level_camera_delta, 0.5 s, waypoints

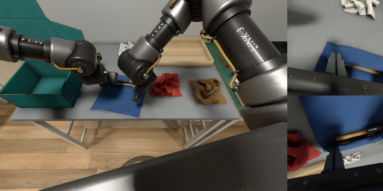R -19 468 423, -9 76 64, -99 -12 1, 2. L -175 470 439, 1 77 63, 100 4 -6, 2. Base. Head -14 55. Camera 513, 0 82 57, 100 0 0

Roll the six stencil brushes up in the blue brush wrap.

R500506497501501499501 L499506496501500500501
